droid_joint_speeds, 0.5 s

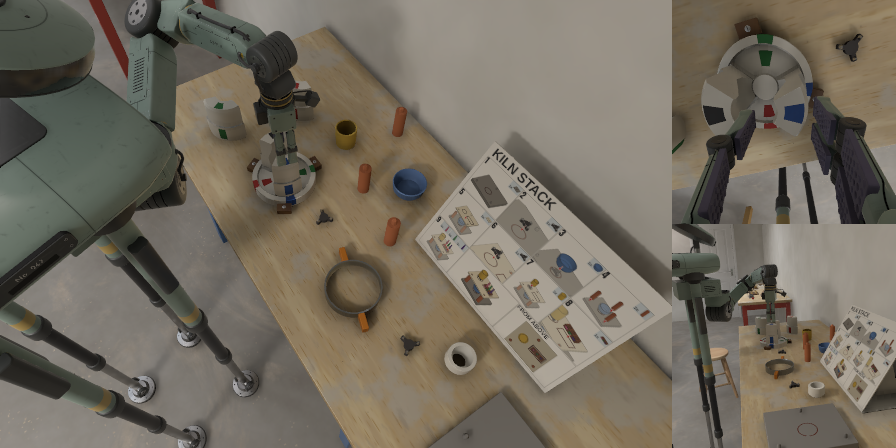R joints -48 104 58 134 -124 -101 120, 482 -114 987, -1 0 -100, -56 -83 0, 53. Torso joints 618. Base. Camera 20 -612 1788, 41 30 -86, 62 -79 1

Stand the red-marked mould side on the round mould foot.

[-0.30, 0.26, 0.12, -0.16, -0.07, 0.19, -1.22, 0.52, 0.000, 0.000, 0.000, 0.000]
